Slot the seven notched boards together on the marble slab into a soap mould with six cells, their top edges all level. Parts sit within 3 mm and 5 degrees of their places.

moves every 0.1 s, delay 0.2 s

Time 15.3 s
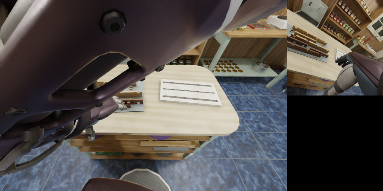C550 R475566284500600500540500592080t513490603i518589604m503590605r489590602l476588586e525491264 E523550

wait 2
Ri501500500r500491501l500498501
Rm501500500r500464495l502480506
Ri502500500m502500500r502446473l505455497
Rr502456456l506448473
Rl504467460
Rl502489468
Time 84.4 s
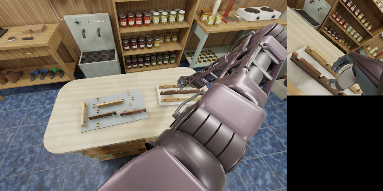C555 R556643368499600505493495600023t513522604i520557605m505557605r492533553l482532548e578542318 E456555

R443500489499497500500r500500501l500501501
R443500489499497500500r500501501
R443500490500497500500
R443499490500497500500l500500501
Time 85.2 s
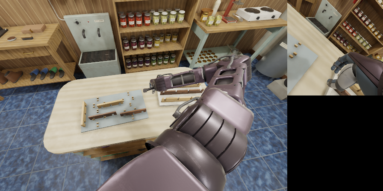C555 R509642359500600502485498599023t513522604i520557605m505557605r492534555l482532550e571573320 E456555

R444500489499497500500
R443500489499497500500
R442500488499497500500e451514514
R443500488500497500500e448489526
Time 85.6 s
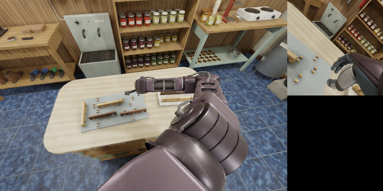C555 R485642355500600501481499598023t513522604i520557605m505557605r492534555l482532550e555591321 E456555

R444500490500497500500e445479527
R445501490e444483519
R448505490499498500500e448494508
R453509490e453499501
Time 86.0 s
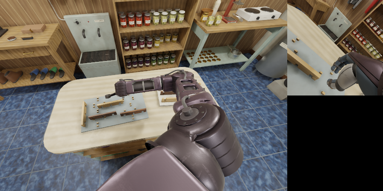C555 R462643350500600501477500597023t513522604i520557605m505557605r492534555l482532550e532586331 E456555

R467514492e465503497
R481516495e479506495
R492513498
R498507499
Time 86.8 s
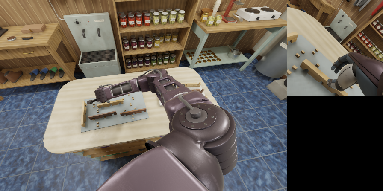C555 R444650347500600500475500597023t513522604i520557605m505557605r492534555l482532550e515588329 E456555

hold
hold
R501499498
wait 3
R500505498
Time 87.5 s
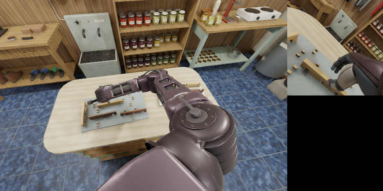C555 R444650347500600500475500597023t513522604i520557605m505557605r492534555l482532550e516588329 E456555

R501511498
R501514497
R500514498
R500511499
R500509499
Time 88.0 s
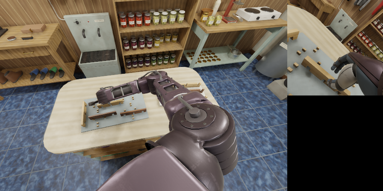C555 R444655347500600500475500597023t513522604i520557605m505557605r492534555l482532550e515591328 E456555

hold
hold
hold
R500500499t500504500i500496500m500495499
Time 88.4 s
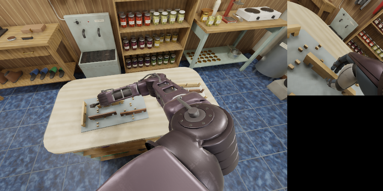C555 R444658347500600500475500597023t513522604i520557605m505557605r492534555l482532550e515592327 E456555

Rm500495499
Rt500504500m500495500
Rt500504500i500496500m500496500
Ri500496500m500496500
Rt500504500i500496500m500495500
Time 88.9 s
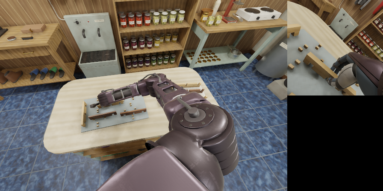C555 R444658347500600500475500597014t513526604i520553605m505552605r492534555l482532550e515592327 E456555

Rt500502500i500496500m500495500
Rt500499500i500496500m500501500
Rt500505499i500499500m500498499
Rt501513496i499497498m500496497r500500498l501501498
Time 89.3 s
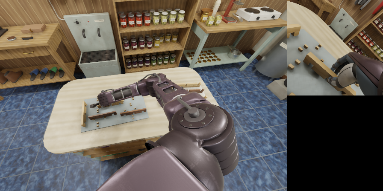C555 R444658347500600500475500597009t513527605i520549605m505549606r492534555l482532550e515592327 E456555

Rt502520493i498494497m499492496
Ri498493497m499492496r500500497
Ri499491497m499491496l500500498
Ri499491497r500500498l500500498
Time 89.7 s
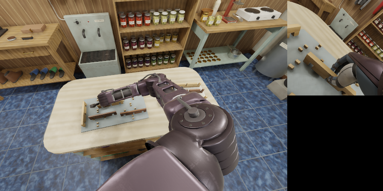C555 R444658347500600500475500597007t513529604i520549605m505549605r492534554l483533548e515592327 E456555

Rm500491496r500500498
Rt501517494r500500498l500500498
hold
Rr499500498l501499499
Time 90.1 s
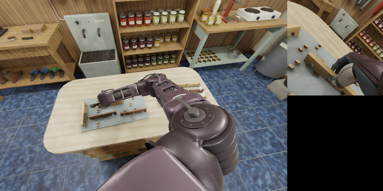C555 R444658347500600500475500597007t513529604i520549605m505548605r492534551l482533546e515592327 E456555

hold
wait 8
R500488499
R500475499
R500462499e504477513
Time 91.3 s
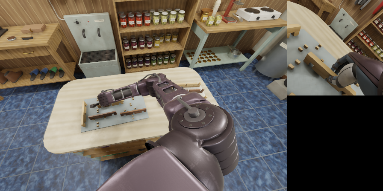C555 R445658347500600500475500597007t513529604i520549605m505548605r491534549l483532545e515591327 E456555

R505455499500501500500e505464519
R522461502500505500500e514457521
R540474505500510500500e525455519
R553487508500514500500e530459514
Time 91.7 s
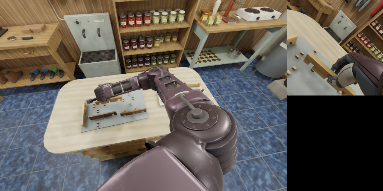C555 R446642347500600500476500597007t513529604i520549605m505548605r491534549l483532545e519579334 E456555

R557494508500516499500e531466509
R558498508499518499500e531472505
R557499508499519499500e531476502
R556500508500520499500e531481499
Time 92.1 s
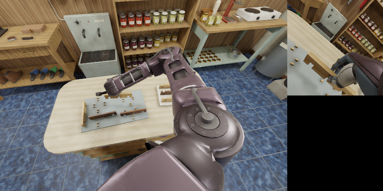C555 R467637350500600501496499600007t513529604i520549605m505548605r491534549l483532545e531564338 E456555

R555500508500520499500e531483497
R553500508500520500500e529487495
R552500508500520500500e531490493
R551500507500520499500e530491492
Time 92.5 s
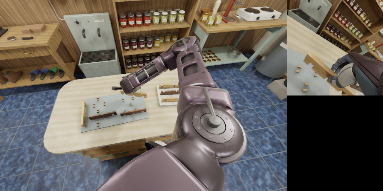C555 R490638354500600500523500597007t513529604i520549605m505548605r491534549l483532545e543557337 E456555

R551499507500519499500e530493490
R550499507500519499500e532494488
R549499508500519500500e531498486
R548499508500520500500e530499485
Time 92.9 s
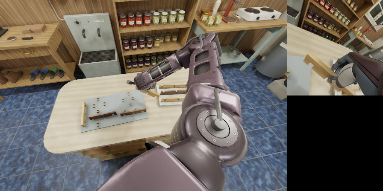C555 R512637358500600500550500587007t513529604i520549605m505548605r491534549l483532545e557554333 E456555

R549500507500520499500
R549500507500519499500
R549499508500519499500
R551499508500520500500
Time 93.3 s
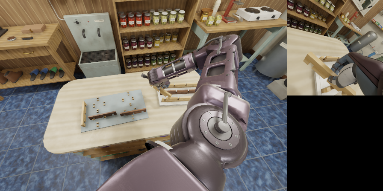C555 R532637361500600500572500569007t513529604i520549605m505548605r491534549l483532545e569554326 E456555

R552499508500519500500
R554499508501519499500
R555499508501519499500
R554499509500519499500e511498490
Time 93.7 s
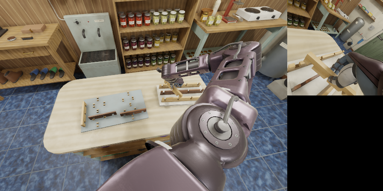C555 R554637365499600499588501547007t513529604i520549605m505548605r491534549l483532545e578555319 E456555

R555499509500518500500e507496494
R555500509500517500500e504497497
R554500508501516499500e502499499
R550502508501511499500
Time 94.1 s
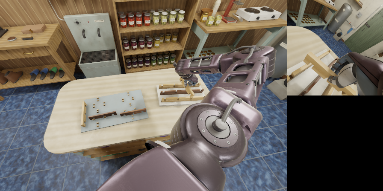C555 R577638369499600499598501521007t513529604i520549605m505548605r491534549l483532545e582555315 E456555

R545504507500507499500
R534507505
R521509503
R510508501
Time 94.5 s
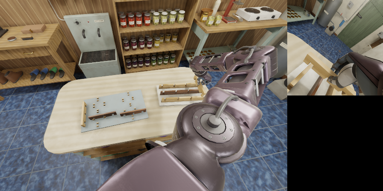C555 R598640372500600499600500506007t513529604i520549605m505548605r491534549l483532545e580555316 E456555

R502505500
hold
hold
R499499499
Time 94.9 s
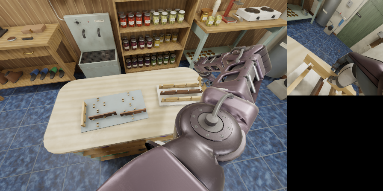C555 R602643373500600499600500507007t513529604i520549605m505548605r491534549l483532545e578556318 E456555

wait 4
R498498499
hold
R498499499
hold
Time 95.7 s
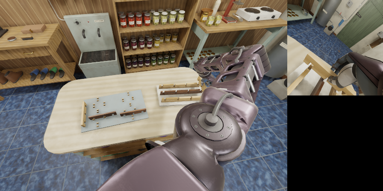C555 R602643373500600499600500507007t513529604i520549605m505548605r491534549l483532545e578556318 E456555

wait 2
R500501498
R502503497501499500500
R503505497501499499500
R503506497
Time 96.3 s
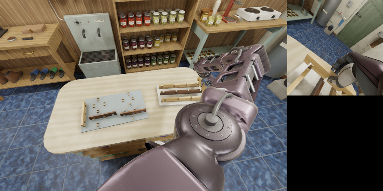C555 R602644372500600500600500507007t513529604i520549605m505548605r491534549l483532545e578556318 E456555

R501507498
R499507499
R498507499
R498506499
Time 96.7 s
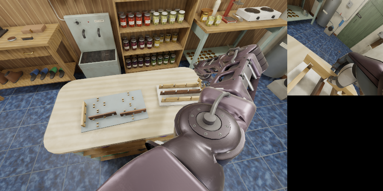C555 R603647372501600500600499508007t513529604i520549605m505548605r491534549l483532545e576557320 E456555

R498505499
R497505499
R498503499
hold
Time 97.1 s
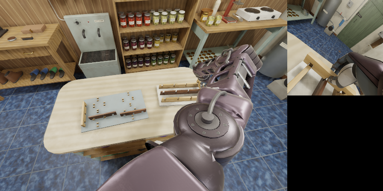C555 R603650372501600500600499507007t513529604i520549605m505548605r491534549l483532545e574558321 E456555

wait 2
R498500499500499500500
R497502499
R497503499
R498503499
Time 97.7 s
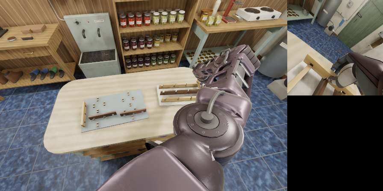C555 R603650372501600500600499508007t513529604i520549605m505548605r491534549l483532545e574558322 E456555

R498502499
hold
R499501499
R499502499
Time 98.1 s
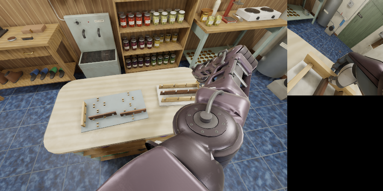C555 R602652372501600500600499508007t513529604i520549605m505548605r491534549l483532545e573559322 E456555

hold
hold
R499500500
hold
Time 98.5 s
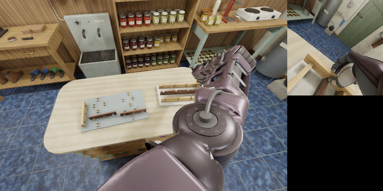C555 R602653372501600500600499508007t513529604i520549605m505548605r491534549l483532545e573559323 E456555

hold
R499499499t501509497i499496498m500496498
R499498499t500499500i500499500m500499500
R499494499t500498500i500502500m500502500
R499489499t500496500i500504500m500504500
R498487500500500501500t500494500i500507500m500508500r500500502l500500501
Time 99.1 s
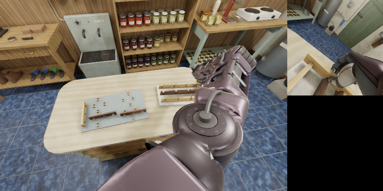C555 R602652372501600500600499508009t513527605i520549605m505549605r491534549l483532545e573559322 E456555

R497487501500500503500
R495491504500501503500t500497500r500501504l500501503
R493496508499501503500r500500503l500500503
R491499510499501504500r500500504
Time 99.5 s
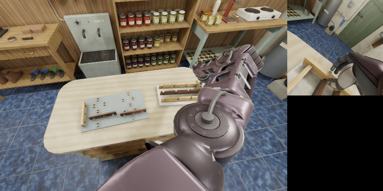C555 R602648372498600500600502508022t512522605i520556605m505556605r492534551l482532546e576557320 E456555

R490500510500501504500r500500502
R491501508r500500502l500500501
R492503506l500500501
R495507503
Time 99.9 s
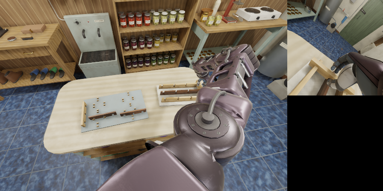C555 R598648376493600499600507506023t512521605i520556605m505557605r492534555l482532549e573558323 E456555

R498510500
R499512499e492512503
R499511499
R500506498
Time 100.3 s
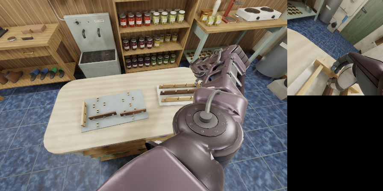C555 R597651378493600500600507507023t512521605i520556605m505557605r492534555l482532550e569562325 E456555

hold
Ri500502501
hold
Ri500503501
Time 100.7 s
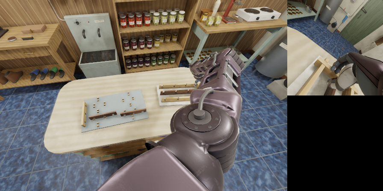C555 R598653379494600500600506507021t512521605i520555605m505556605r492534555l482532550e569563326 E456555

R497498498i500504501m500502501
R496487498m501503501
R488478495499500501500
R472474489i500499500m500499500
R458479485500496500500m500499500
R449487483501491500500
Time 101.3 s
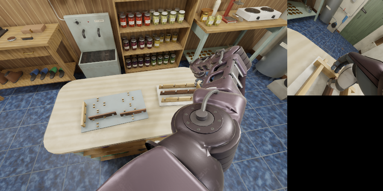C555 R594647377493600499600507506024t512521605i520558606m506558606r492534555l482532550e574557321 E456555

R445495482501486500500
R445499482500484500500
R446500482500483500500
R445500482500483501500
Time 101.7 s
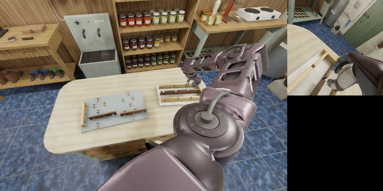C555 R573643370494600500598506521023t512521605i520557606m506557606r492534555l482532550e578555319 E456555

R445500482500482501500
R446500482500481500500
R446500482501481500500
R447500483501481500500
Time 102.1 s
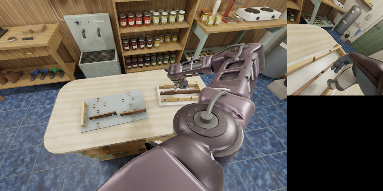C555 R551643363494600498589506545023t512521605i520557606m506557606r492534555l482532550e574556322 E456555

R449500483501481500500e481506514
R450500483500480500500e477505515
R450499484500480500500e472501517
R451500484501481500500e466497519
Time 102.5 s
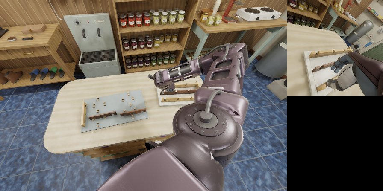C555 R532643357495600498576505565023t512521605i520557606m506557606r492534555l482532550e569558326 E456555

R451500484501481500500e460496519
R451500483501481500500e459496517
R450499483501481500500e457498514
R450499483501481499500e456498512
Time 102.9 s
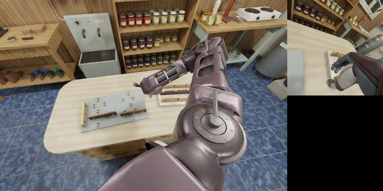C555 R510643350496600498551504586023t512521605i520557606m506557606r492534555l482532550e550557335 E456555

R450500482500481499500e455499509
R449500482500481499500e457501506
R447499482501481500500e456501503
R446499482501481500500
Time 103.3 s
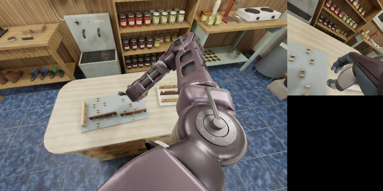C555 R489643343498600498526502597023t512521605i520557606m506557606r492534555l482532550e531557339 E456555

R446499482501482499500
R446500481501482499500e455503494
R446500481501483500500e456500492
R446500481501484500500
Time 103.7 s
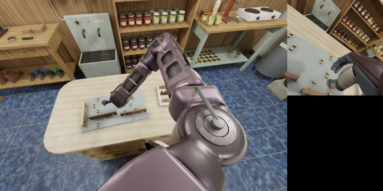C555 R467642336500600499499501600023t512521605i520557606m506557606r492534555l482532550e512558338 E456555

R448503482501487500500
R452508483500492500500
R463513486500496500500e468512484
R476516491
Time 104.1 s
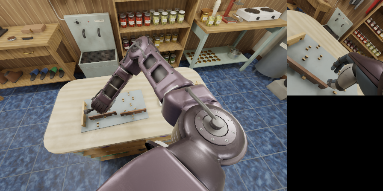C555 R445644329500600500479500598023t512521605i520557606m506557606r492534555l482532550e495561333 E456555

R488514495
R496510498
hold
hold
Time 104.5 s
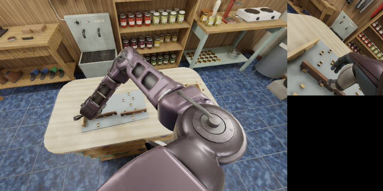C555 R436650326501600500477500597023t512521605i520557606m506557606r492534555l482532550e489566329 E456555

R500500498
hold
hold
hold
